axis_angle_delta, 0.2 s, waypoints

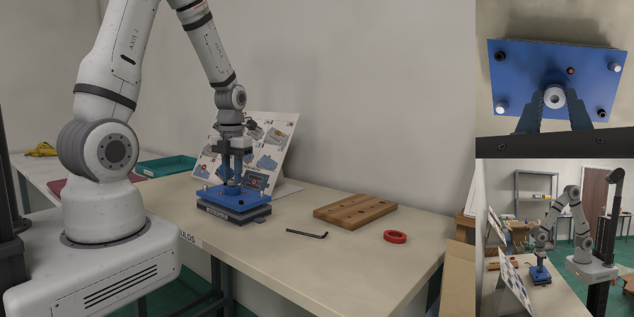R 435 22 99, 0 0 -100, 10 -100 0, 29. Camera -190 -587 344, 71 67 -21, 68 -73 -2

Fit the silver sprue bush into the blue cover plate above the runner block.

position: 0.0 0.0 -0.5; gripper: 1.9
